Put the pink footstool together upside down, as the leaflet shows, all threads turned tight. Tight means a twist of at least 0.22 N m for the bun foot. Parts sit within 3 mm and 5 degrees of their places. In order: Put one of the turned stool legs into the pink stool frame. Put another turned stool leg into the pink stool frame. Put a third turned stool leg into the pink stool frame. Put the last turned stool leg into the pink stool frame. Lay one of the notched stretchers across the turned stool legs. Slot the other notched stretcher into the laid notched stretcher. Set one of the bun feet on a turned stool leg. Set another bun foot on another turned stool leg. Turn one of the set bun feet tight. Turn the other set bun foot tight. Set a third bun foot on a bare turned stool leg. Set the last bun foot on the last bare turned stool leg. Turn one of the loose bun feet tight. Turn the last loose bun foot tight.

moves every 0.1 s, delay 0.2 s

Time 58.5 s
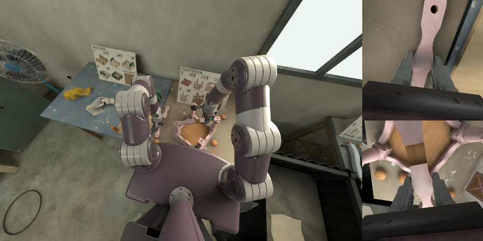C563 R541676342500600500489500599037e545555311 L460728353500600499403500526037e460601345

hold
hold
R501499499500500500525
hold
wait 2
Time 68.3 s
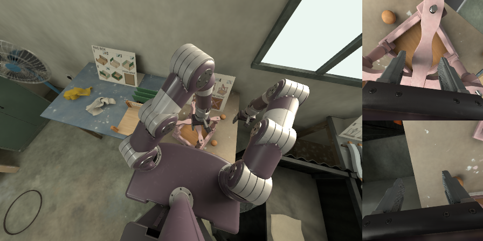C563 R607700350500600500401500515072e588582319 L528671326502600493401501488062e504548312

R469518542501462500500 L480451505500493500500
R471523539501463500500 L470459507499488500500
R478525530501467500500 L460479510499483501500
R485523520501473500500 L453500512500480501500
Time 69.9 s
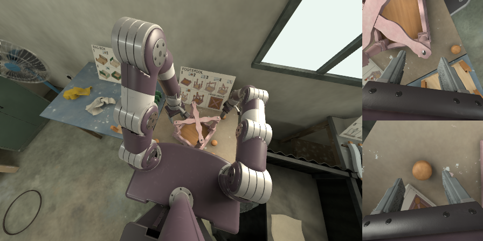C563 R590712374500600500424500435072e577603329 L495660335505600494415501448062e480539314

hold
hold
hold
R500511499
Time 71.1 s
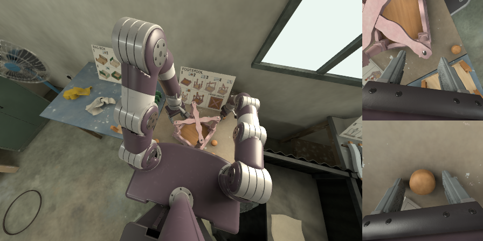C563 R590726374501600500424500435072e576618328 L495661335505600494415501448062e480539314

R500499499500500500460
R500499499500500500460
R500499499500500500460
R499499499500500500460
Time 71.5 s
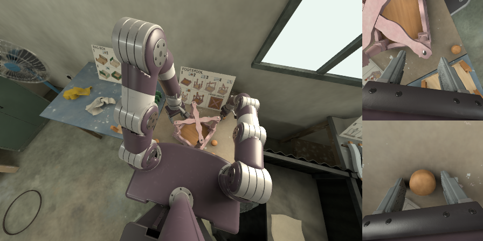C563 R591726374501600500424500435045e576618328 L495661335505600494415501448062e480539314

R499499499500500500490
R500498499501500500490
R500498499501500500490
hold
hold
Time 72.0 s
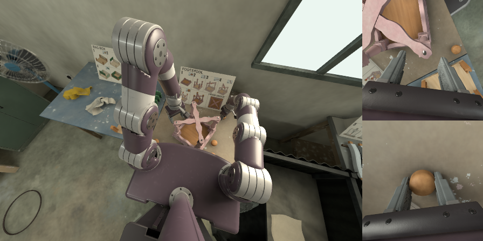C563 R591726374501600500424501435045e576617328 L495661335505600494415501448062e480539314

hold
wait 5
R498486496
R497472492
R496460486
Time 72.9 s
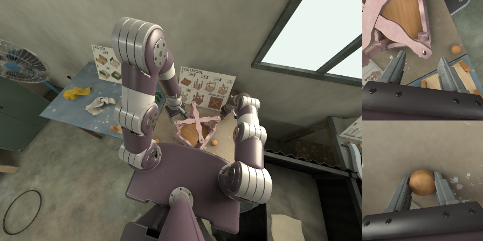C563 R590726374501600500424501435045e576617328 L495661335505600494415501448062e480539314

R495454480
R494451477
R493453476
R494460478
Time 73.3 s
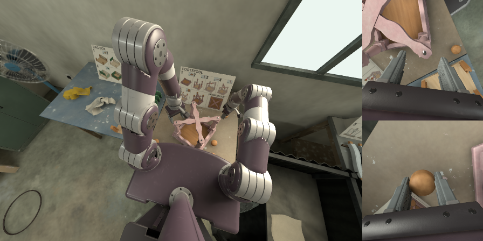C563 R588706367501600502424502435045e576592327 L495661335505600494415501448062e480539314

R495469482
R497483490
R499494496
hold
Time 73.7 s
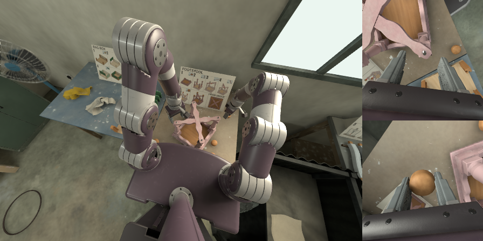C563 R587693360501600501424501435045e575578323 L495660336505600494415501448062e480539315

hold
B499499500
B492494500
B481487500
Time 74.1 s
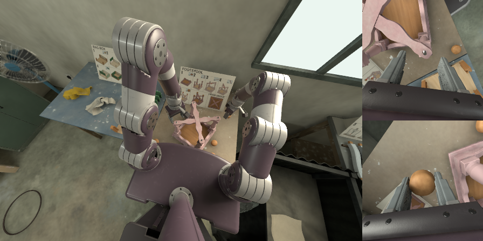C563 R587694360500600500424501435045e575578322 L495661335505600494415501448062e480539314

B473481500
B473480500
B481486500
B492491500
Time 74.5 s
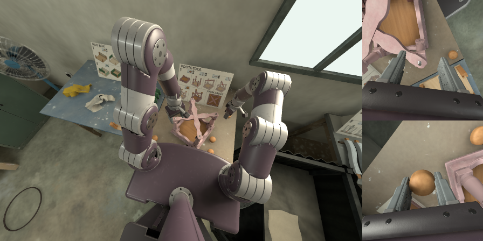C563 R587693360501600501424501435045e575577323 L495660335505600494415501448062e480539314

B499484499
B501470499
B501460499
B500460499
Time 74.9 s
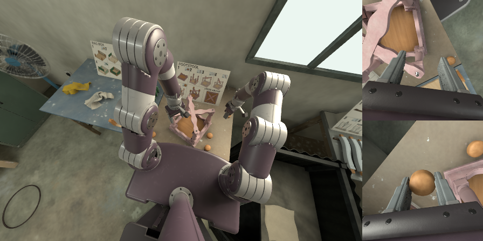C564 R588693359502600500424501435045e578578321 L496661335506600493415501448062e484539313

B500469499
B500485500
hold
hold
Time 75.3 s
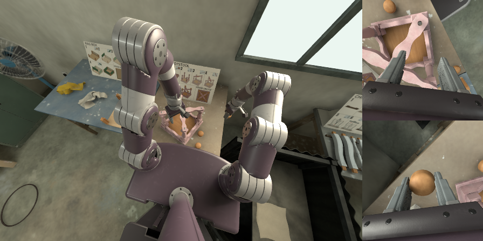C563 R584694361499600501424500435045e570577324 L493660336504600495415500448062e476539316

hold
hold
hold
hold
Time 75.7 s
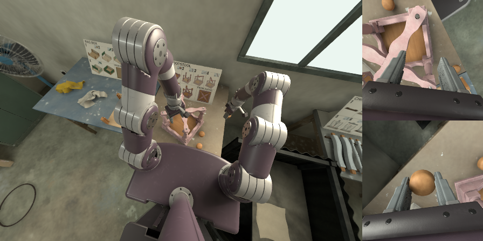C563 R587693360501600500424501435045e576577322 L495661335505600494415501448062e481539314

hold
hold
hold
L511494493500499500510
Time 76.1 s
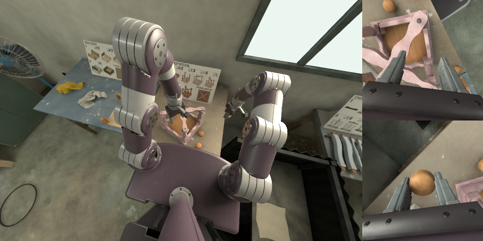C563 R587693360500600500424501435045e575578322 L495661335505600494415501448062e480539314

L525490485501498501500
L537495478502496501500
L544503475501495501500
L546512474501495501500
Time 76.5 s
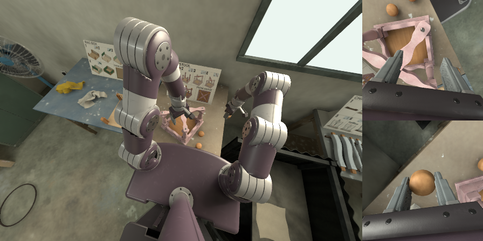C563 R587693360501600500424501435045e575578322 L504659330504600496416501445072e485538309

L544520474501495501500
L541527475501496500500
L537533477501496500500
L532539479501496500500
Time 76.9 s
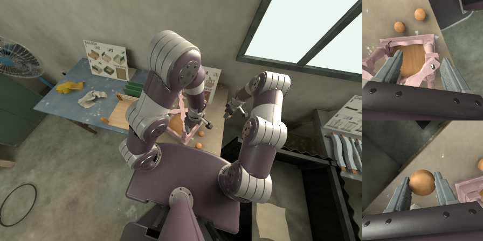C563 R586693360500600500424501435045e575578322 L522667320501600498421499439072e501544306

L526544482500496500500
L518549486500497500500
L511552489501498499500
L505554493501498499500
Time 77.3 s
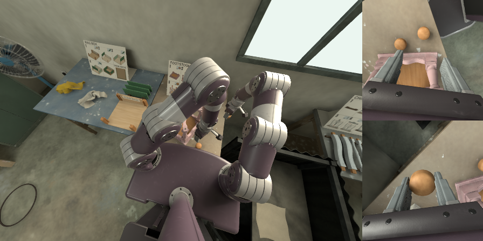C563 R586693360500600501424501435045e574578323 L533685313499600499424498435072e519560307

L499553495
L495545498
Re500501501 L494535500e506535506
Re500501501 L495520500e501521504
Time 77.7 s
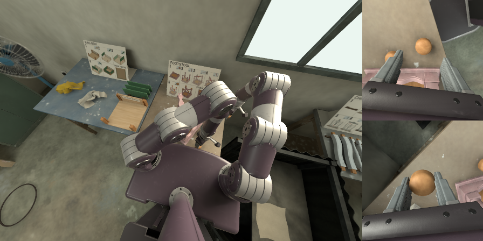C563 R586693360500600501424501435045e574577322 L534707311498600500425499434072e530580309

hold
L499499500
hold
L499502499
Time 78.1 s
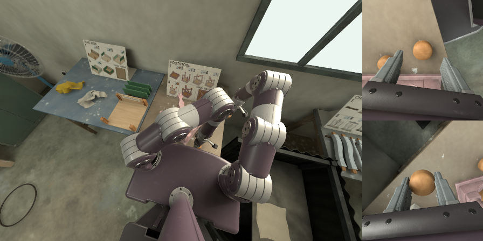C563 R586693360500600501424501435045e575577323 L533712311499600500425499434072e530584310

L499512499
L498522499
L498525499
L498523499
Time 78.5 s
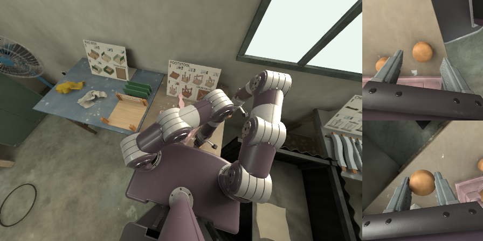C563 R586693360500600501424501435045e574577323 L533717311499600500425499434072e531590311

L499518499
L499512500
L499506500
hold
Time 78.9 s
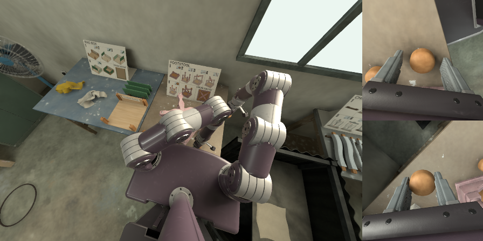C563 R586693360500600501424501435045e574577323 L533725311499600500425499434072e533598311

hold
L499499499500500499460
L499499499500500499460
L499499500500500500460
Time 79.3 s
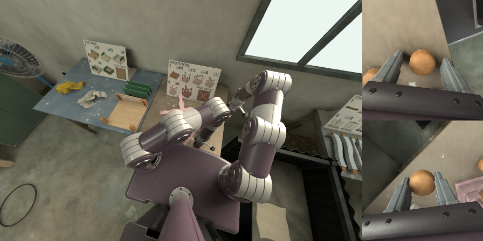C563 R586693360500600501424501435045e574577323 L533726311500600500425500434055e533598311

L499499500500500500490
L499499499500500500490
L499499499500500500490
hold
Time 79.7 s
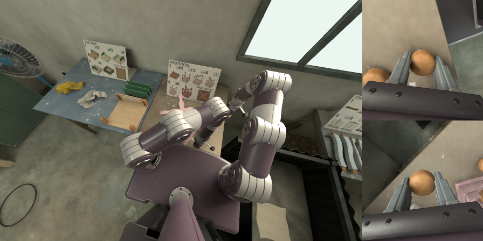C563 R586693360500600501424501435045e574577323 L533726311500600500425499434043e533598311

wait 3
L499484500
L499467500
L497455500
L496448501
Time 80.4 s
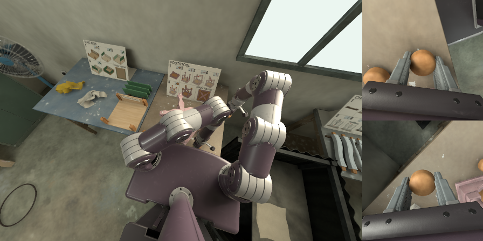C563 R586693360500600500424501435045e574577322 L533721311500600500425500434043e531592311

L494445502
L492444503500499501500
L490445505500496501500
R498497499500498500500 L487446507500491501500
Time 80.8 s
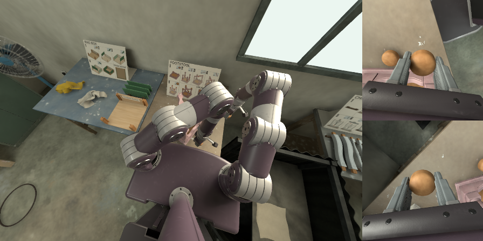C563 R586693360500600500424501435045e574577323 L531699312500600500425500434043e524569309

R494487499500489500500 L484447509500486501500
R488476499500478500500 L481448511500482501500
R478467499500466499500 L477450513500479501500
R470462499500457499500 L472454515500475501500e458465494
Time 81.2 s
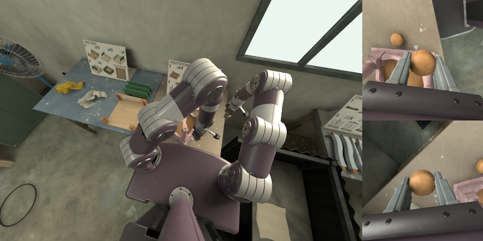C563 R585689360500600501432501427045e573573321 L526677316500600500436500423043e508549306

R464461499500454500500 L467459519500469501500
R462462499499453500500 L463465523500465501500
R460466500499452500500 L459473527500461501500
R458468500499452501500 L455481528500459501500
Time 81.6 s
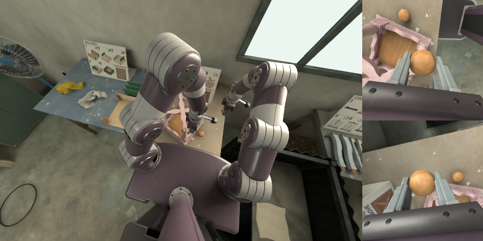C563 R573675360501600501488501401045e563561316 L515659323501600500472500404043e490538303

R457474500499452501500 L453490529500458502500
R456480501500452500500 L452498530501457502500
R456489502500453500500 L453506530501458502500
R457499503499455501500 L454512529501461502500
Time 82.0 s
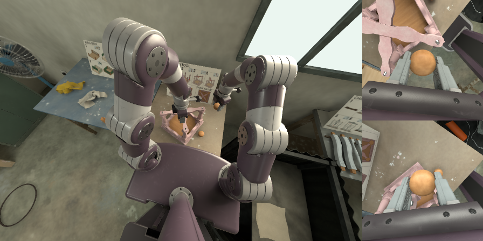C563 R555663361501600501555500417045e553554312 L497653336501600499531499405043e478535307

R466509503499464501500 L455518527501468502500
R476515503500475501500 L458522526501476502500
R488511502501487501500 L468523520501487501500
L479521512
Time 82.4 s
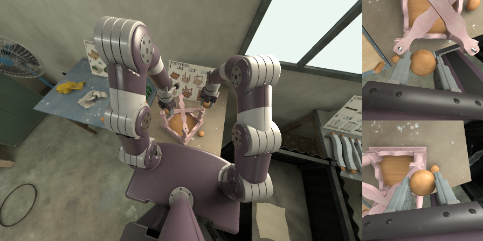C563 R539664362501600500592499462045e545557313 L478659348500600499574499433043e471540319

R500499498 L490513505501499501500
R501499498500500500500 L497504500
R501499498
hold
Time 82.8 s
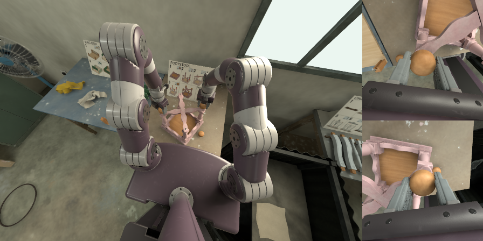C563 R537666362500600501595500468045e544558313 L471666353500600499579500439043e468545325

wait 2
L501499499
R501500499
hold
R501499498 L501498499
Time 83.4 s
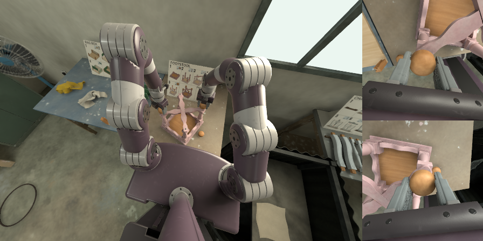C563 R537666362500600500595500469045e544558314 L471666353499600500579500439043e468545325

hold
hold
R501500499 L501501499
R502502500 L501503499
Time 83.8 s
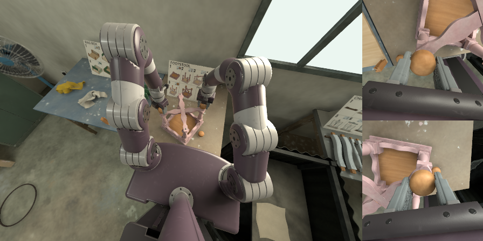C563 R537666362500600500595500469045e544558314 L471666353500600500579500439043e468545325

R502503500 L502504499
R502504499 L502504499
R501504498 L501505499
R500505498 L500505499
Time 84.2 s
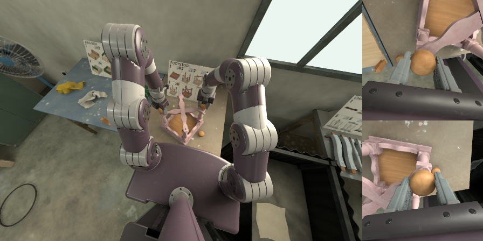C563 R538667363500600500595500469045e545559315 L471668353499600500579500439043e469546326

R500505499 L500505499
R501505499 L501505499
R501504499 L501505499
R501499499 L501499499
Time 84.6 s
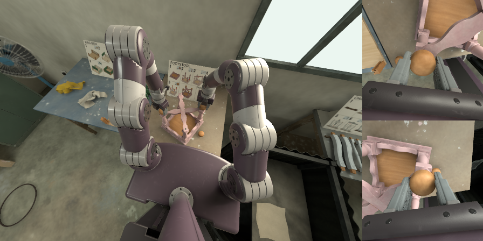C563 R538670362500600500595500469045e545561316 L471670353499600499579500439043e469548328

hold
L500499499
hold
hold
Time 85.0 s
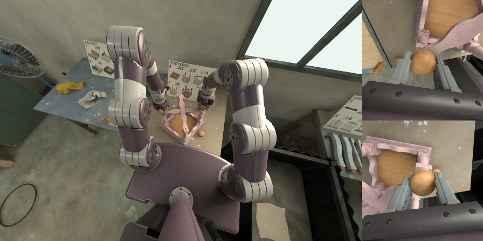C563 R538670362500600500595500469045e545561316 L471670354499600499579500439043e469548328

hold
R500500499500523500500 L501500498499523500500
R500500499500546500500 L501501499499546500500
R500501499500555500500 L500501499500555500500
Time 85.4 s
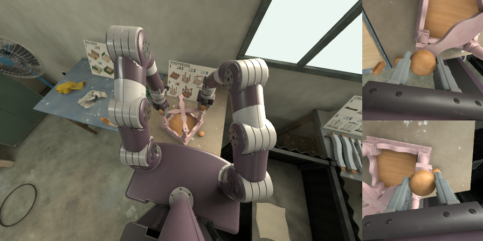C563 R538670362500600500594500465045e545561316 L471670353500600500577500436043e469548328

R501501499500555500500 L500501499500555500500
R501501499500555500500 L501501499500556500500
R501501499500556500500 L501501500500556500500
R501501499500556500500 L501501500500556500500
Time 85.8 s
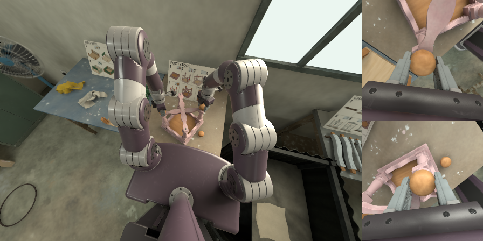C563 R538670363500600500540500408045e545561316 L471671354500600499508499400043e469548329

R501501499500556500500 L501501500500556500500
R501501499500556500500 L501501500500556500500
R501501500500555500500 L501501500500556500500
R501501500500555500500 L501501500500556500500
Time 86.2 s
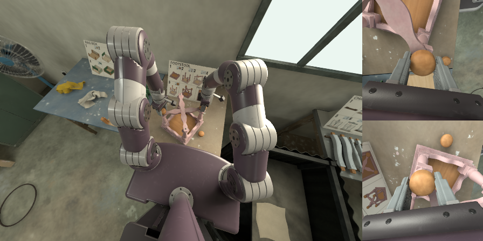C563 R538670363500600500459500409045e545561316 L471671354500600499432499427043e469548329

R501501499500556500500 L501501500500556500500
R501501499500556500500 L501501500500556500500
R501501499500555500500 L501501499501556500500
R501501499500555500500 L501501499501556500500
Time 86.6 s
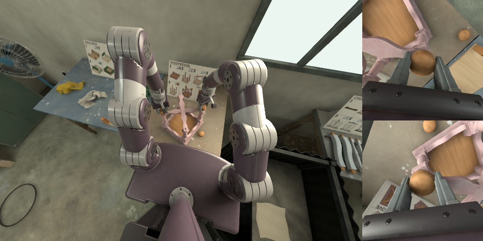C563 R538670363500600500405500468045e545561316 L471671354499600499400499501043e469548329

R501501499501556500500 L501501499500556500500
R501501499501556500500 L501501499500556500500
R501501499500556501500 L501501499500556500500
R501501499500556501500 L501501499500556500500
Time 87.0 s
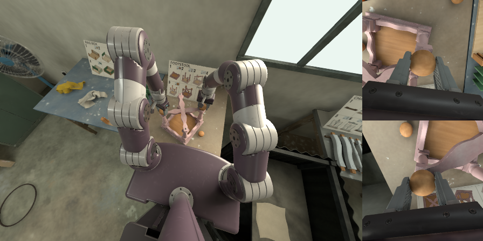C563 R538670363500600500412500548045e545561316 L472671354499600500433500574043e469548329

R500501498500555500500 L501501499500556500500
R500501498501555500500 L501501499500556500500
R501501499501556500500 L500501499500556500500
R501501499500556501500 L500501499500556500500
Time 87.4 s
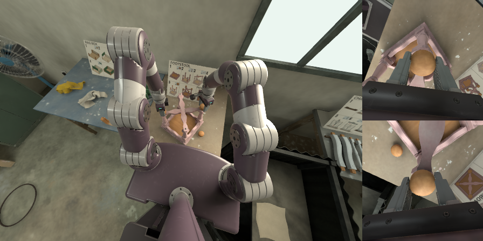C563 R538670363500600500475500597045e545561316 L472671354500600499509501600043e469548328

R501501499500552501513 L500501499500552500514
R500501499501533500500 L501501499500533500500
L501500499501513500500
L500499499
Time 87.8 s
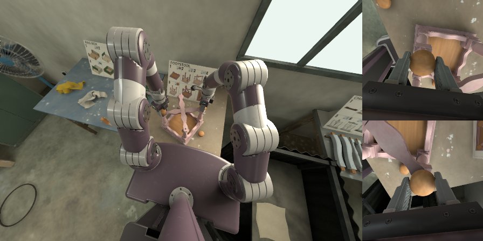C563 R538670363500600500550500587058e545561316 L471671353500600499575501566057e469549329

R501498498500500500500
R501499498
hold
hold
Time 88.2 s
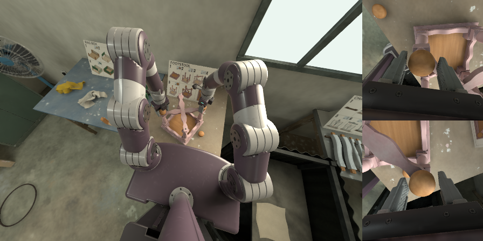C563 R538670362500600501554499584058e545561315 L471671353500600500579500562057e469548328

hold
R500499499500476500500 L501499499500476500500
R500499499500452500500 L500499499499452500500
R500499499500443500500 L500498499500442500500
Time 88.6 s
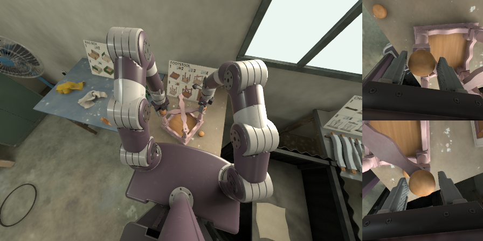C563 R538671362500600500542500591058e545561315 L471671353500600500570500572057e469549328

R500499499500443500500 L500498499500442500500
R500499499500443500500 L501499499500442500500
R500499499500443500500e500501500 L501499499500442500500e500499504
R501499499500443500500 L500498499500442500500
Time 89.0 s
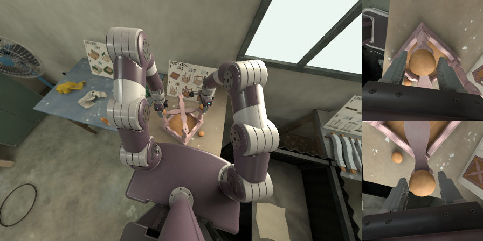C563 R538671363500600500460500592058e545562315 L471671353500600499491501600057e468549328

R501499499500443500500 L500499498500442500500
R500499498500443500500 L500499499500442500500
R500498498500443500500 L500498499500442500500
R500499499500443500500 L500498499500442500500
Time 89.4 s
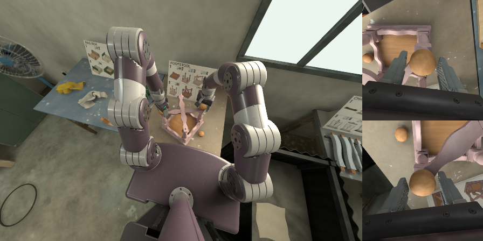C563 R538671363500600500405500530058e545562315 L471671353500600499419501558057e468549329

R500499499500443500500 L501499498500442500500
R500499499500443500500 L501499499500442500500
R501499499500444500500 L500499499500442500500
R501499499500444500500 L500499499500442500500
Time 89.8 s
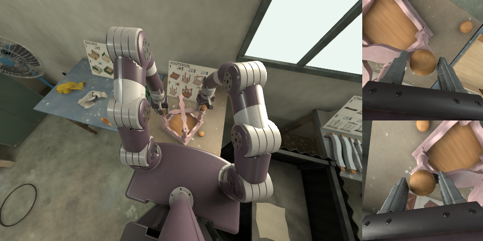C563 R538671363500600500414500449058e545562315 L471671353500600500403500476057e468548328

R500499499500443500500 L500499498500442500500
R500499499501443500500 L501499498500442500500
R501499499501443500500 L501499499500442501500
R501499498500443500500 L501499499500442501500
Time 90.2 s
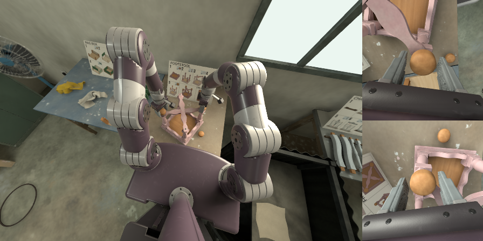C563 R538671363500600500481500402058e544562315 L471671353500600499455500411057e468548328

R500499499500443500500 L500499499500442500500
R500499499500443500500 L500499499501442500500
R500499499500443500500 L500499499501442500500
R501499499501444501500 L501499499500442500500
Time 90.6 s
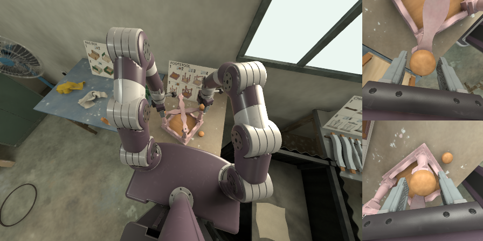C563 R538671363501600500561499421058e544562315 L471671353500600499539499408057e468549328

R501499499501447501460 L501499499500446500460
R501499499500467500460 L501499499500466501460
R500499499500488500460 L500499499500487501460
R500499498500498500490 L500499499500498500490
